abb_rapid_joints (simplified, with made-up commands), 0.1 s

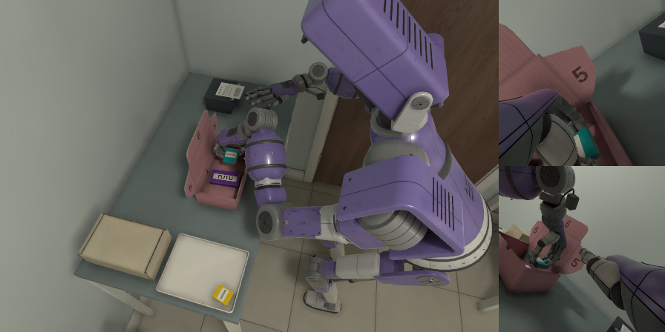R joints 5 43 18 112 103 -42 -62, 440 -287 836, 45 35 -82, 64 52 57, 28, tips 55 104 74, 26 141 101, 4 153 102, -18 145 97. L joints 67 -2 -57 94 -2 -99 61, 505 -89 811, -1 1 -100, -100 -9 0, 40, tips 15 -20 124, 21 -75 126, 4 -75 125, -12 -74 122. Torso joints 390. Base. Camera 236 501 1670, 18 -53 -83, -95 -32 -1
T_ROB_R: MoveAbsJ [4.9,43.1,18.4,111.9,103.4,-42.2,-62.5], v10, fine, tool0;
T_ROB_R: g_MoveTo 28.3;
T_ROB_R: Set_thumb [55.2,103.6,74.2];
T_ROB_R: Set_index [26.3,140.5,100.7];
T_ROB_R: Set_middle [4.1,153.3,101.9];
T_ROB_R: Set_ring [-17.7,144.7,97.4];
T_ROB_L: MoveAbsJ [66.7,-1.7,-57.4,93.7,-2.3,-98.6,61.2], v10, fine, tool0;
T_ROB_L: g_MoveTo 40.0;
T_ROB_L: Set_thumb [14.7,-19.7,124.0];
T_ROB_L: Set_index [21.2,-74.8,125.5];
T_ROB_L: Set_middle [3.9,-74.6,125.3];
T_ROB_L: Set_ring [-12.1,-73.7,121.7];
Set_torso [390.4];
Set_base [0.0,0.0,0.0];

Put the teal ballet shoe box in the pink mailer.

T_ROB_R: MoveAbsJ [4.9,43.1,18.6,112.0,103.5,-42.3,-62.4], v10, fine, tool0;
T_ROB_R: g_MoveTo 28.5;
T_ROB_R: Set_thumb [56.1,103.6,74.7];
T_ROB_R: Set_index [27.0,143.3,97.1];
T_ROB_R: Set_middle [4.1,153.4,101.8];
T_ROB_R: Set_ring [-17.9,144.9,97.2];
T_ROB_L: MoveAbsJ [65.8,-0.4,-61.0,89.4,-2.5,-92.5,65.6], v300, fine, tool0;
T_ROB_L: g_MoveTo 25.4;
T_ROB_L: Set_thumb [14.6,-33.5,121.2];
T_ROB_L: Set_index [21.1,-67.0,124.4];
T_ROB_L: Set_middle [4.0,-71.9,124.7];
T_ROB_L: Set_ring [-11.8,-70.9,121.3];
Set_base [0.1,0.0,0.0];
